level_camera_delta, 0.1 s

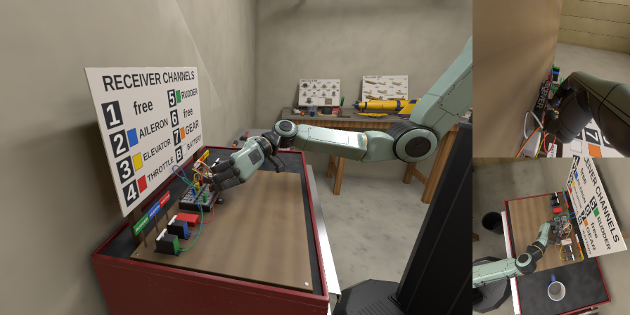R -71 308 554, -87 47 12, -19 -9 -98, 3, tips 23 40 129, 24 73 130, 8 52 90, -13 48 79. Camera 345, -1 38 92, 100 2 0

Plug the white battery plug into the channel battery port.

R499490500503501498501t499500500i500501500m500500500r500500500
